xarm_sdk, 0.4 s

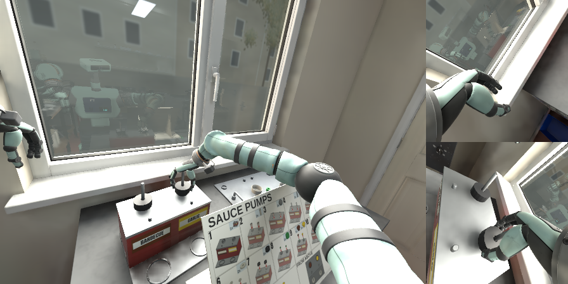R 647 -253 158, 0 0 -100, 66 75 0, 48, tips 13 9 105, 20 69 105, 5 70 105. L 719 124 297, 0 0 -100, -96 28 0, 34, tips 13 -16 105, 20 -62 105, 5 -63 105. Base. Head -32 10. Camera 189 -51 519, 78 -53 -34, -52 -85 11
right.set_servo_cartesian([647.1, -253.2, 158.0, 179.8, 0.2, 138.5])
right.set_gripper_position(504)
right.move_thumb(13.5, 9.3, 104.5)
right.move_index(19.8, 69.3, 105.5)
right.move_middle(5.4, 69.9, 104.9)
left.set_servo_cartesian([718.6, 124.1, 296.6, -179.9, 0.0, -106.4])
left.set_gripper_position(358)
left.move_thumb(12.6, -16.0, 104.8)
left.move_index(19.9, -62.5, 105.4)
left.move_middle(5.3, -62.5, 105.0)
base.move(0.0, 0.0, 0.0)
head.move(-32.2, 10.0)

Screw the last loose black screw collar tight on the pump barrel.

right.set_servo_cartesian([647.3, -252.3, 156.9, 180.0, 0.0, 103.3])
right.set_gripper_position(337)
right.move_thumb(13.5, 29.3, 101.5)
right.move_index(18.8, 58.3, 104.5)
right.move_middle(5.4, 58.9, 102.9)
left.set_servo_cartesian([718.9, 124.1, 296.1, -179.9, 0.0, -106.4])
left.set_gripper_position(361)
left.move_thumb(12.7, -15.7, 104.8)
left.move_index(19.8, -62.2, 105.6)
left.move_middle(5.3, -62.0, 105.4)
